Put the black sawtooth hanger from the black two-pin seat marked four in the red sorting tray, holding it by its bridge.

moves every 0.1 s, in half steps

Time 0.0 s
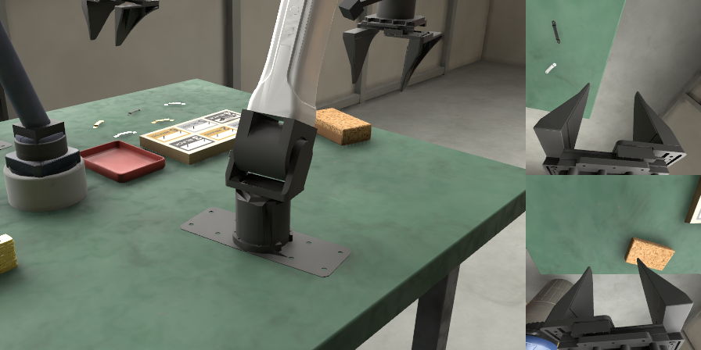C524 R544561468498600499416499554075 L420561547500600498415501553075

hold
R495498503502500500500
R485496508504502499491
R462496520506504499500
R430498532506506499488
R388508548504508499500
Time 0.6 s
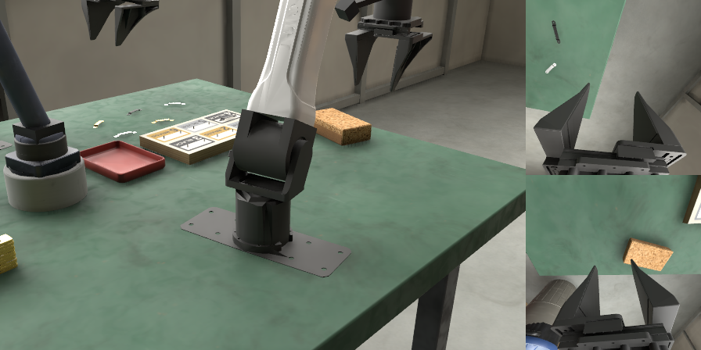C524 R541562469498600499416499554054 L420561547500600498415501553075

R355516563502512500488
R337520575503518497500
R333520584505522495488
R336526588507526494500
R340538587505528495496
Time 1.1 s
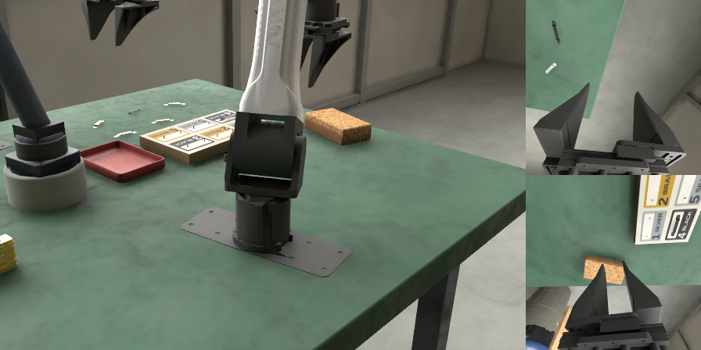C524 R512565481499600500417499555030 L420561547500600498415501553075

R354548585503528495500
R367556578503528495500
R394560561501524496500
R421564538497522497500
R452556522
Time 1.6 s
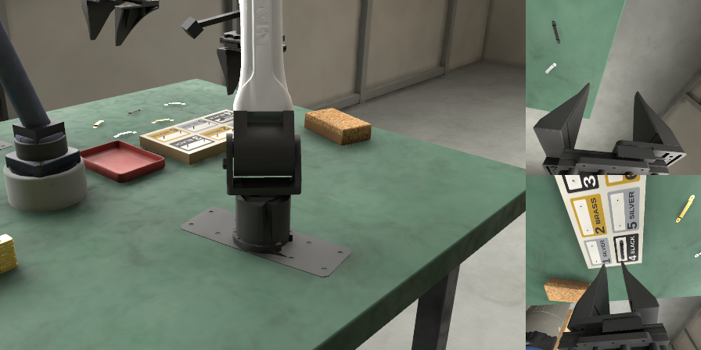C524 R487573492500600500422500562026 L420561547500600498415501553075

R475544514497514497500
R490532511
hold
hold
hold
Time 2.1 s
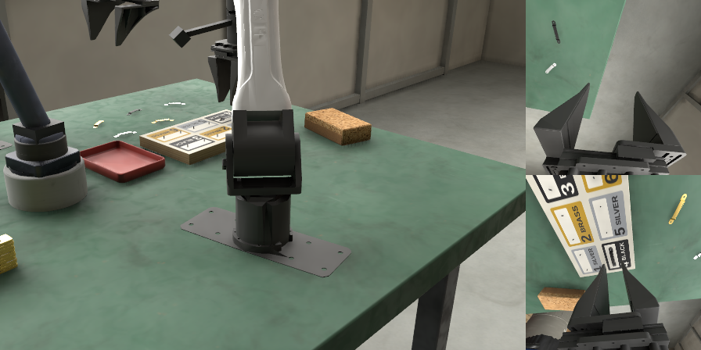C524 R484576494500600500425500566026 L420561547500600498415501553075

R501522498
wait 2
R503524497496502499500
R504526499496502501500
R506536499
R504548499495502503500
R502556500
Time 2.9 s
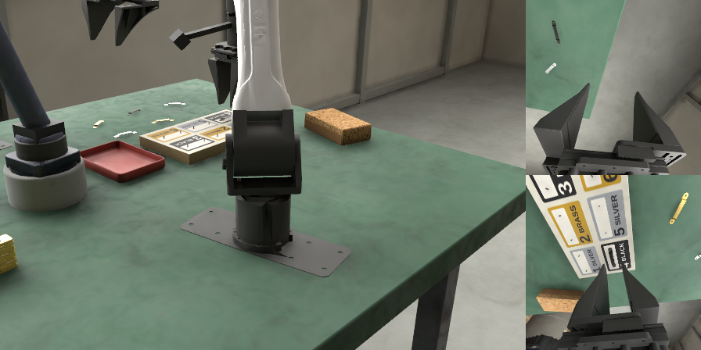C524 R484578495500600501425499567026 L420561547500600498415501553075

R502558500
R502552500
R502542500497502503500
hold
hold
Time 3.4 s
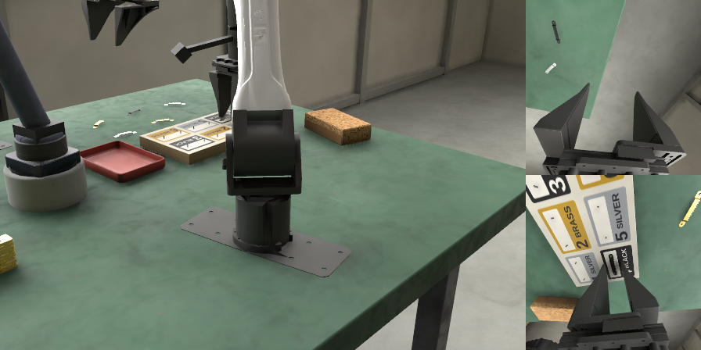C524 R484583494499600499426500567026 L420561547500600498415501553075

hold
R500526502498502500474
hold
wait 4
R501504504500502500500
R501482506502502501500
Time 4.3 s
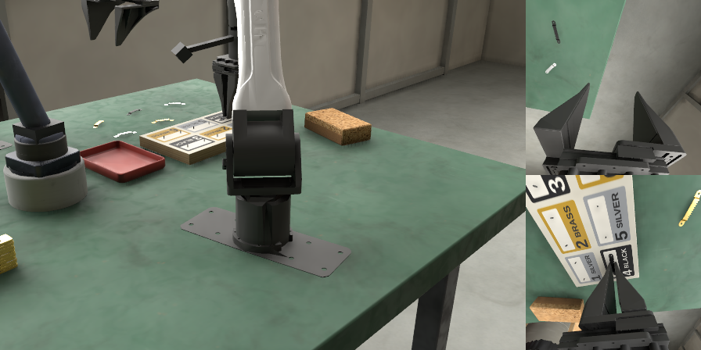C524 R484583494499600499426499567006 L420561547500600498415501553075

R502464508504502501500
R502448508506498501500
R492438500506484501500
R480436484506464501500
R459442452504438499500
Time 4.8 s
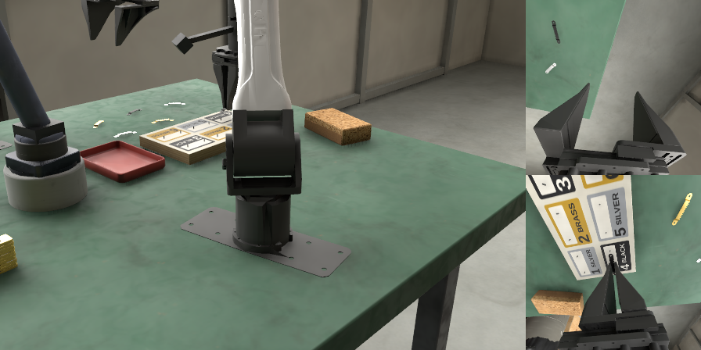C524 R484578494499600500422499563006 L420561547500600498415501553075

R440450424503412497500
R418460401505390497500
R409474382503376495500
R407488381505374497500
R410498386506374499500
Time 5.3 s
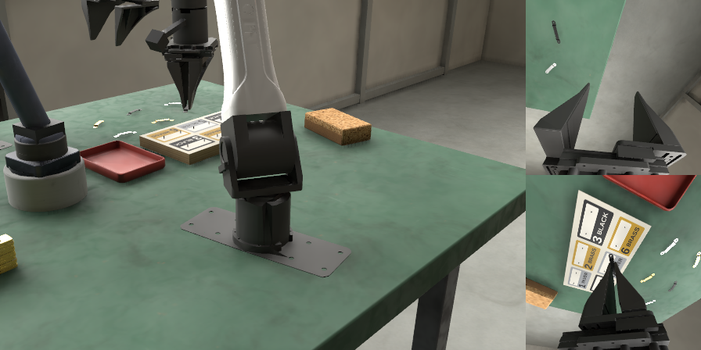C524 R467574475500600499400500505006 L420561547500600498415501553075

R412508392508382500500
R413516400509392502500
R421524412509406502500
R430534427509424502500
R449544445506444501500
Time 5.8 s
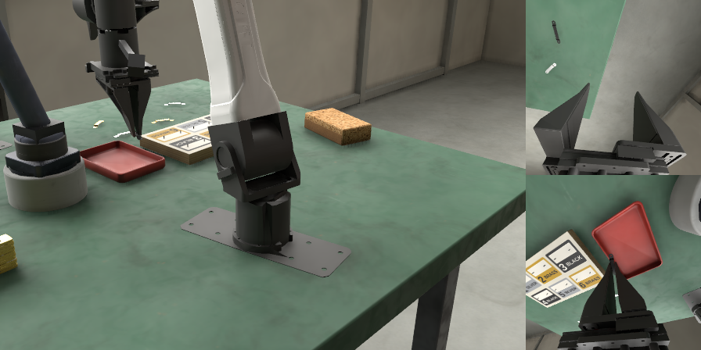C524 R451578455501600498415500447006 L420561547500600498415501553075

R466550463504462499500
R481540482504478499500
R489528497
R494520501
R499516502
